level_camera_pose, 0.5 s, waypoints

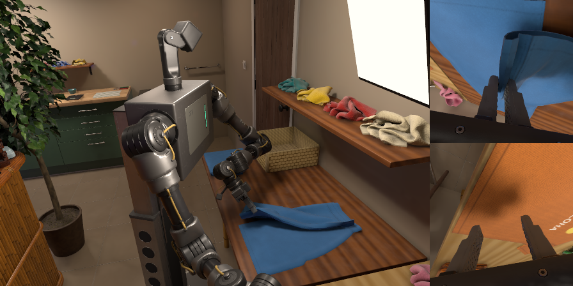R 151 726 352, 40 87 -30, 60 0 80, 52. L 118 732 968, 57 77 -29, 12 27 95, 10. Base. Camera 822, -2 40 92, 100 6 0
R538681338540587470560500580052 L530683492557577471512527595010 B500500500

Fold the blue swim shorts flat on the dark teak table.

R539681339540586470559500580052 L530683498559577475505527596001 B500500468
